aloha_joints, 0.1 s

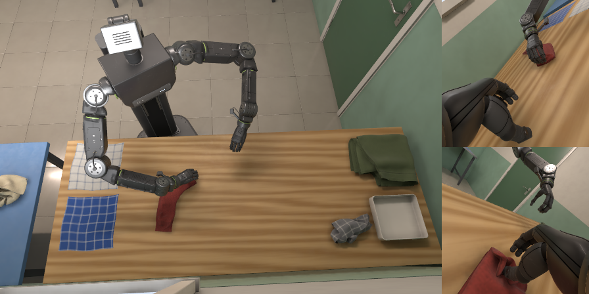R joints 50 35 -76 83 114 -44 -74, 471 -25 808, -1 32 -95, -2 95 32, 26, tips 12 20 105, 18 59 106, 4 59 106, -11 59 102, -23 61 92. L joints 35 69 -49 109 91 -43 -30, 475 240 902, 8 -12 -99, -57 81 -14, 52, tips 12 -7 105, 18 -71 105, 3 -72 105, -11 -72 102, -23 -72 92. Torso joints 739. Base. Camera 909 -119 2217, -32 20 -92, 54 84 0
[0.607, 1.201, -0.854, 1.910, 1.582, -0.757, -0.527, 0.64, 0.012, -0.007, 0.105, 0.018, -0.071, 0.105, 0.003, -0.072, 0.105, -0.011, -0.072, 0.102, -0.023, -0.072, 0.092, 0.870, 0.614, -1.335, 1.448, 1.990, -0.763, -1.291, 0.33, 0.012, 0.020, 0.105, 0.018, 0.059, 0.106, 0.004, 0.059, 0.106, -0.011, 0.059, 0.102, -0.023, 0.061, 0.092, 0.739, 0.000, 0.000, 0.000]

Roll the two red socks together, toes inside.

[0.607, 1.201, -0.854, 1.910, 1.583, -0.757, -0.528, 0.65, 0.013, -0.007, 0.105, 0.018, -0.071, 0.105, 0.003, -0.072, 0.105, -0.011, -0.072, 0.102, -0.023, -0.075, 0.091, 0.942, 0.602, -1.424, 1.470, 1.928, -0.729, -1.183, 0.39, 0.012, 0.015, 0.105, 0.018, 0.062, 0.106, 0.004, 0.062, 0.106, -0.011, 0.062, 0.102, -0.023, 0.064, 0.092, 0.739, 0.000, 0.000, 0.000]
